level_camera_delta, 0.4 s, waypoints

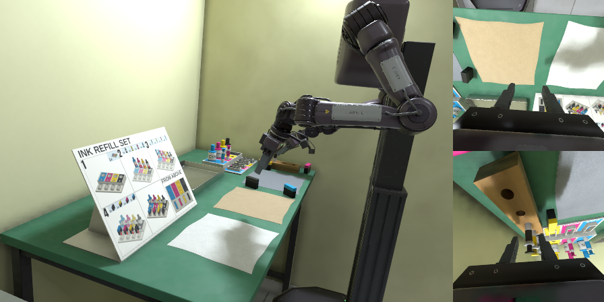R 316 410 1683, -58 71 41, -58 0 -82, 40. L 147 328 1102, -31 94 14, -40 0 -92, 55. Base. Camera 499, 2 25 97, 100 -9 0

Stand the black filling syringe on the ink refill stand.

R479526515500500500500 L500500500 B500500500
